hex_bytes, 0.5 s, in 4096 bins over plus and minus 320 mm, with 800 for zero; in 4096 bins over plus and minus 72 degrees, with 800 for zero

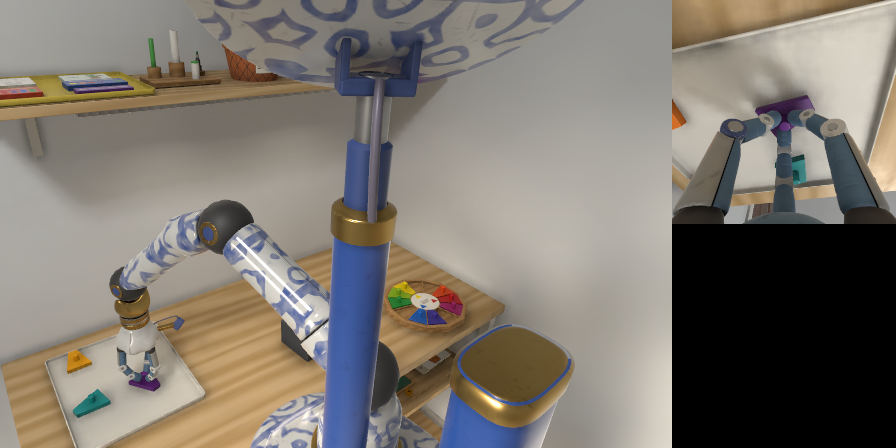R -409 823 823, 1 100 -1, -2 -1 -100, 11, tips 0 -12 147, 12 7 147, -12 7 148. Base. Camera 856, 2 44 90, 100 -5 0

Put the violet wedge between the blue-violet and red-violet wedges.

81E7F573380080181CFFF80083F7D67AB7D37C08517D07BC800800800
